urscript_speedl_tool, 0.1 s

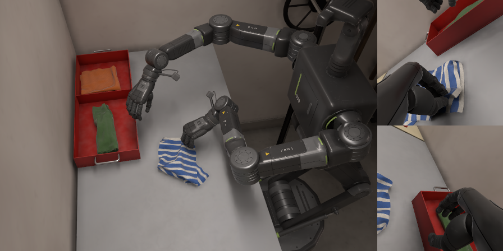R -177 1097 922, -9 99 -15, -52 -17 -84, 40, tips 15 19 124, 21 74 125, 4 75 125, -12 74 121, -27 77 109. L 2 1203 866, -22 97 -8, 91 24 34, 0, tips 15 -39 125, 21 -53 126, 4 -53 126, -13 -47 122, -27 -48 109. Base. Camera 1234, 0 79 62, 100 0 0

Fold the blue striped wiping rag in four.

speedl(in_tool([-0.004, 0.001, 0.003, 0.00, 0.00, 0.00]), a=5) # right
rq_move(148) # right
set_thumb([0.000, 0.000, 0.000]) # right
set_index([0.000, 0.000, 0.000]) # right
set_middle([0.000, 0.000, 0.000]) # right
set_ring([0.000, 0.000, 0.000]) # right
set_little([0.000, 0.000, 0.000]) # right
speedl(in_tool([0.019, 0.023, -0.006, 0.00, 0.02, 0.10]), a=5) # left
rq_move(254) # left
set_thumb([0.000, 0.000, 0.000]) # left
set_index([0.000, 0.000, 0.000]) # left
set_middle([0.000, 0.000, 0.000]) # left
set_ring([0.000, 0.000, 0.000]) # left
set_little([0.000, 0.000, 0.000]) # left
set_base([0.014, -0.029, 0.10])
